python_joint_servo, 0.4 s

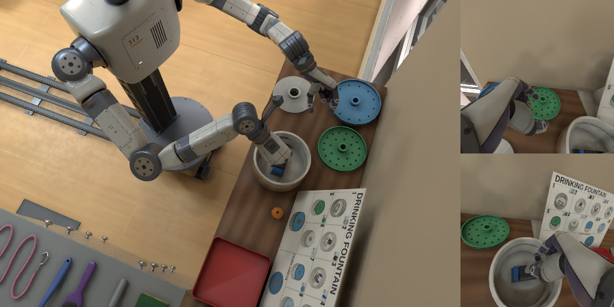R joints 62 8 -57 86 28 -85 71, 641 58 139, 5 28 -96, 99 -13 1, 5, tips 15 32 124, 16 60 125, 7 45 63, -10 43 56, -22 42 51. L joints 33 35 -18 111 24 -79 83, 640 245 172, 44 -50 -74, -75 -66 0, 32, tips 14 -14 124, 15 -79 125, 6 -43 74, -10 -40 66, -21 -39 59. Torso joints 705. Base. Camera 800 -304 1177, -26 22 -94, 73 69 -4
right.servo_j([1.082, 0.139, -0.994, 1.497, 0.482, -1.478, 1.233])
right.gripper.move(0.005)
right.move_thumb(0.015, 0.032, 0.124)
right.move_index(0.016, 0.060, 0.125)
right.move_middle(0.007, 0.045, 0.063)
right.move_ring(-0.010, 0.043, 0.056)
right.move_little(-0.022, 0.042, 0.051)
left.servo_j([0.571, 0.610, -0.314, 1.944, 0.417, -1.382, 1.451])
left.gripper.move(0.032)
left.move_thumb(0.014, -0.014, 0.124)
left.move_index(0.015, -0.079, 0.125)
left.move_middle(0.006, -0.043, 0.074)
left.move_ring(-0.010, -0.040, 0.066)
left.move_little(-0.021, -0.039, 0.059)
torso.move(0.705)
base.move(0.000, 0.000, 0.000)

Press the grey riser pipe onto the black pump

right.servo_j([1.072, 0.140, -0.998, 1.493, 0.474, -1.466, 1.234])
right.gripper.move(0.000)
right.move_thumb(0.017, 0.047, 0.119)
right.move_index(0.018, 0.045, 0.120)
right.move_ring(-0.010, 0.042, 0.056)
right.move_little(-0.021, 0.042, 0.051)
left.move_middle(0.006, -0.044, 0.073)
left.move_ring(-0.010, -0.041, 0.065)
